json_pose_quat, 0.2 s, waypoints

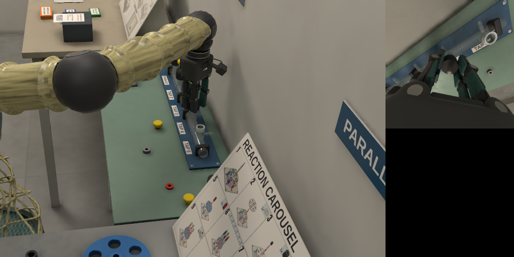R 757 -35 100, 0 0 -100, -66 -75 0, 30. Camera 616 -1268 881, 9 81 -58, 100 -7 7
{"arm": {"position": [0.757, -0.035, 0.100], "rotation": [0.002, -0.937, 0.350, 0.001], "gripper": 0.030}}

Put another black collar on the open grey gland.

{"arm": {"position": [0.757, -0.035, 0.096], "rotation": [-0.001, -0.829, 0.559, -0.001], "gripper": 0.026}}
